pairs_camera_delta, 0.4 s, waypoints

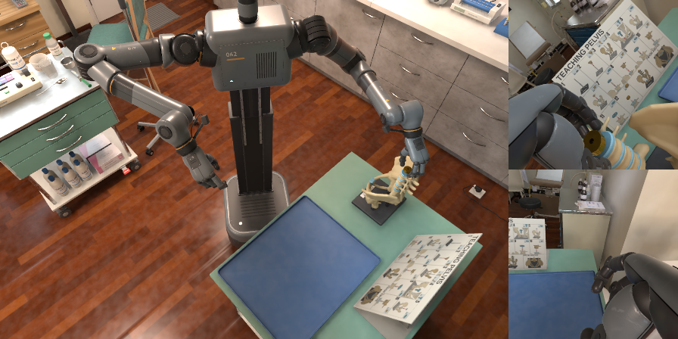R -105 24 1100, 46 35 82, 26 82 -51, 28, tips 17 16 108, 27 77 109, 6 43 74, -13 40 67. L 571 -3 1307, 3 59 81, -39 -74 55, 35, tips 17 -21 124, 26 -72 125, 6 -73 125, -13 -40 66. Base. Camera 1389, -3 -57 -82

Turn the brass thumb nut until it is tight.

R: position x=+0 y=+1 z=-1 grip=-1 thumb thumb_x=+0 thumb_y=+0 thumb_z=+0 index index_x=+0 index_y=+0 index_z=+0 middle middle_x=+0 middle_y=+0 middle_z=+0 ring ring_x=+0 ring_y=+0 ring_z=+0 | L: position x=-2 y=+3 z=-3 rotation rx=-1.9 ry=-27.1 rz=-40.8 grip=+1 thumb thumb_x=+0 thumb_y=+0 thumb_z=+0 index index_x=+1 index_y=-1 index_z=+0 middle middle_x=+0 middle_y=+0 middle_z=+0 ring ring_x=+0 ring_y=+0 ring_z=+0 | base forward=+0 left=+0 turn_left=+0.0
